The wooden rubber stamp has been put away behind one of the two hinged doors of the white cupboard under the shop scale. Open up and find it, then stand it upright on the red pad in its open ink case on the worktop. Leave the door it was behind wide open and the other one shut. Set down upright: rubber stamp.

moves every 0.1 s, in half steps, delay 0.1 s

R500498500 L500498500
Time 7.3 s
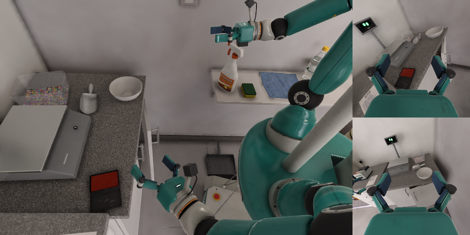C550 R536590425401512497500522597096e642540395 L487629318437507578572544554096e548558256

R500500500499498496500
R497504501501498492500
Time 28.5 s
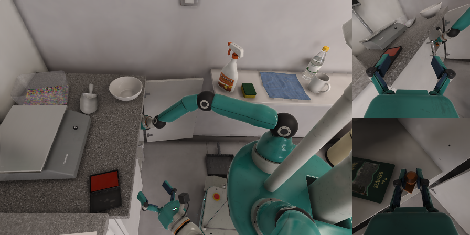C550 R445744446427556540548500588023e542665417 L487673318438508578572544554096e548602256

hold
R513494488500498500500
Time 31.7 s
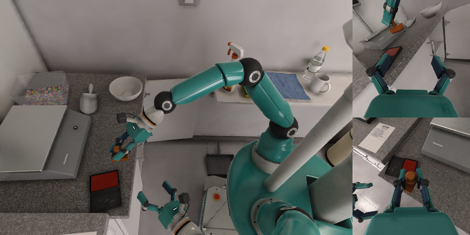C550 R455651336433558454444501583023e563602388 L487673318437508578572544554096e548602256

R434512430498480506500
R455536454498486506500
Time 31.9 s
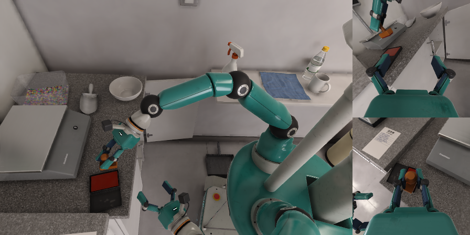C550 R446652327437557447436500577023e551616379 L487673318437508578572544554096e548602256

R478552477
R493548495497498501500
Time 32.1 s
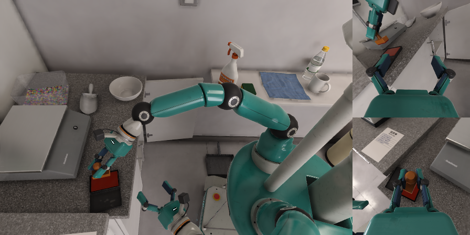C550 R443656324438557445434500575023e549619377 L487673318437508578572543554096e548602256

R498536499
R500518500
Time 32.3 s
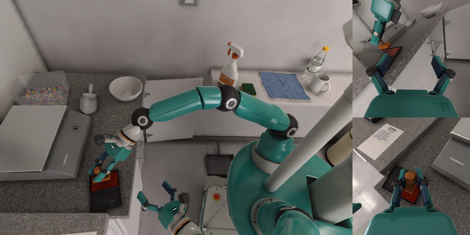C550 R443661324438556445433500574023e547621377 L487673318437508578572544554096e548602256

hold
hold
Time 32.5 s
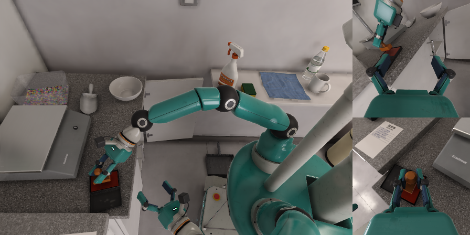C550 R443663324439556444433500574023e547622377 L487673318438508578572544554096e548602256

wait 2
R502500501
R502506501
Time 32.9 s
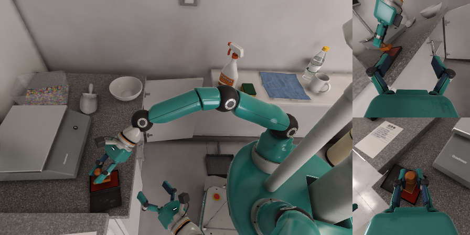C550 R443663324439556445433500574023e547622377 L487673318438508578572544554096e548602256

R501508503
R502508501
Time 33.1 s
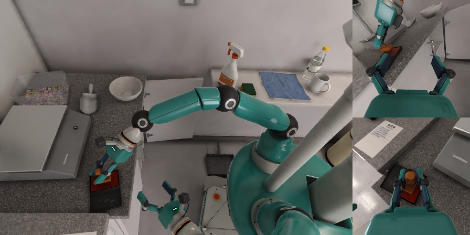C550 R443664324438556445433500575023e547622377 L487673318438508578572544554096e548602256

R502508501
R502508501
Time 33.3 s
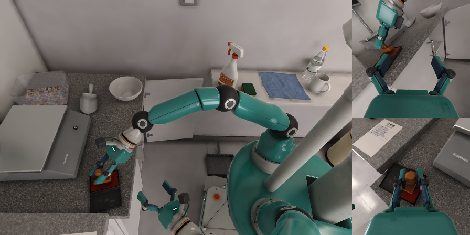C550 R443665324438556445433500574023e547622377 L487673318438508578572544554096e548602256

R502508501
R502506501
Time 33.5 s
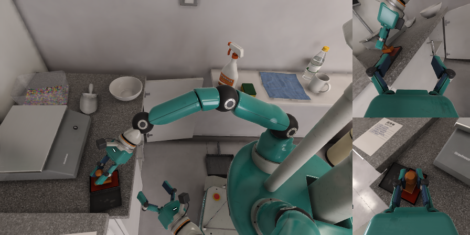C550 R443666324439556445433501574023e547622378 L487673318438508578572544554096e548602256

R500506500
R501508498
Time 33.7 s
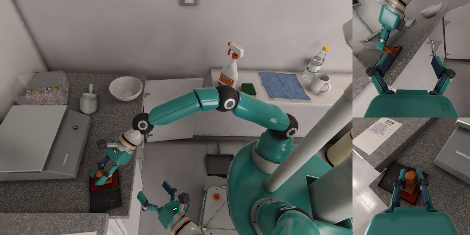C550 R443667324438556445433500575023e546623378 L487673318438508578572544554096e548602256

R501512498
R500498500
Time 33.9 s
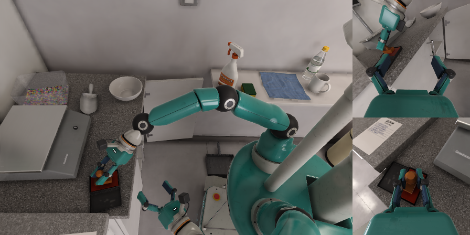C550 R443667324438556445433500575023e546623378 L487672318438507578572544554096e548602256

hold
hold
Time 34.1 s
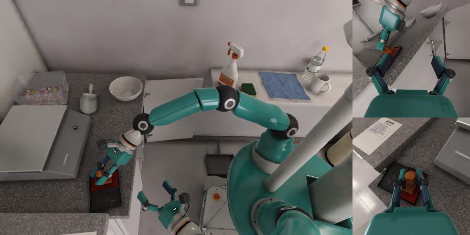C550 R443667324438556445433500575023e546623378 L487673318438507578572544554096e548602256

R503498499
hold
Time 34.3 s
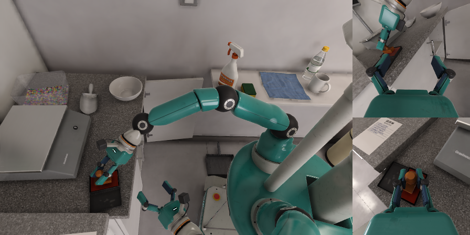C550 R443667324438556445433500575023e546623378 L487673318438508578572544554096e548602256

hold
R503498499500500500535
hold
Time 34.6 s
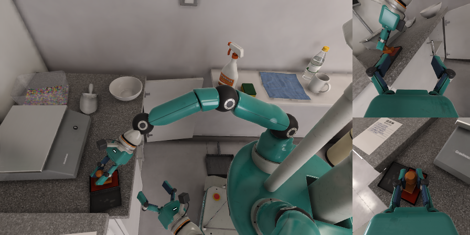C550 R443667324438556445433500575023e546623378 L487673318438508578572544554096e548602256

hold
hold
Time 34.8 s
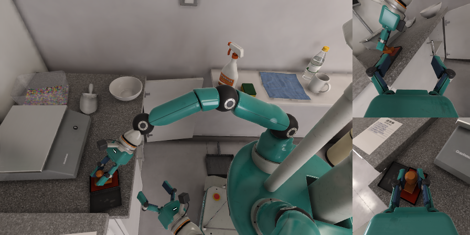C550 R443667324438556445433500575038e547622378 L487673318438508578572544554096e548602256

hold
hold
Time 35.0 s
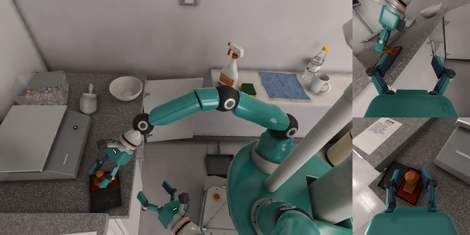C550 R443667324438556445433500575057e547622378 L487673318438508578572544554096e548602256

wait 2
R505492504
R515484512
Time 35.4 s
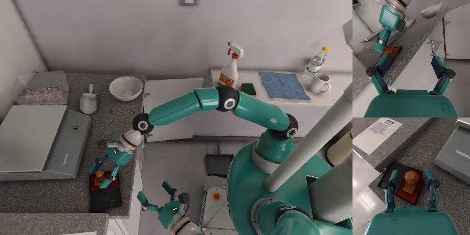C550 R443667324438556445433500575058e546622378 L487673318438508578572544554096e548602256

R526474522
R534466531
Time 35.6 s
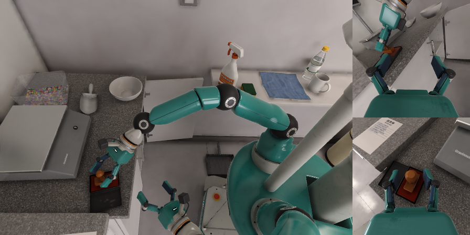C550 R444666325438556445433500575058e548620379 L487673318438508578572544554096e548602256

R540460535
R544458537
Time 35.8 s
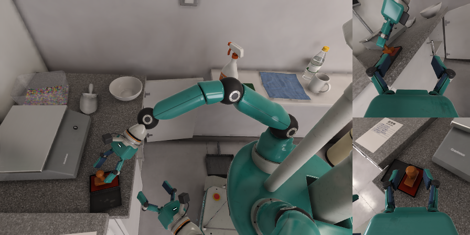C550 R448663328438556445433500575058e551616382 L487673318438507578572544554096e548602256

R547456540
R547456540
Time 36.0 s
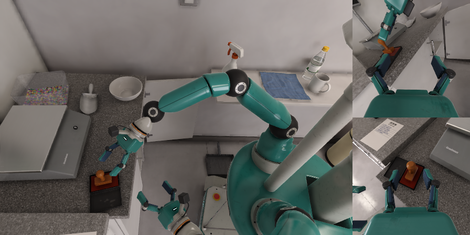C550 R452659332438556445433500575058e555610386 L487673318438507578572544554096e548602256

R540462535
R529472525
